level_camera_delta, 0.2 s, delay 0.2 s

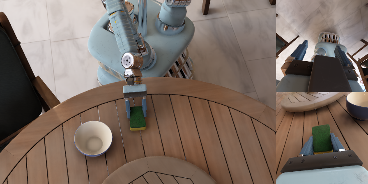R -4 1662 892, 8 46 -88, -100 0 -9, 55. L 513 1557 1490, 0 100 0, -57 0 -82, 94. Camera 1686, 0 86 52, 100 0 0

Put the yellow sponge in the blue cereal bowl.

R464479490501503500498 L500500499500500500500
